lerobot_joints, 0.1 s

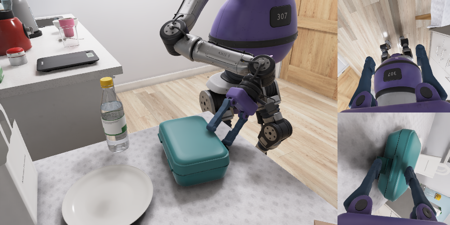R joints 33 48 -47 85 4 -93 29, 522 -534 63, 21 -77 -60, -11 -63 77, 58. L joints 110 2 -83 91 -70 97 -89, 371 -65 390, 0 0 -100, 0 -100 0, 100. Torso joints 248. Camera 983 -869 443, -81 33 -48, 41 91 -6
{"right_j1.pos": 32.6, "right_j2.pos": 47.7, "right_j3.pos": -47.4, "right_j4.pos": 84.9, "right_j5.pos": 4.1, "right_j6.pos": -93.1, "right_j7.pos": 28.8, "right_grip.pos": 58, "left_j1.pos": 110.0, "left_j2.pos": 2.1, "left_j3.pos": -82.7, "left_j4.pos": 90.8, "left_j5.pos": -69.7, "left_j6.pos": 97.3, "left_j7.pos": -88.6, "left_grip.pos": 100, "t1.pos": 248.4}

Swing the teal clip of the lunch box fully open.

{"right_j1.pos": 33.2, "right_j2.pos": 46.2, "right_j3.pos": -49.5, "right_j4.pos": 83.1, "right_j5.pos": 0.7, "right_j6.pos": -94.5, "right_j7.pos": 28.8, "right_grip.pos": 58, "left_j1.pos": 110.0, "left_j2.pos": 2.1, "left_j3.pos": -82.7, "left_j4.pos": 90.8, "left_j5.pos": -69.7, "left_j6.pos": 97.3, "left_j7.pos": -88.6, "left_grip.pos": 100, "t1.pos": 248.4}
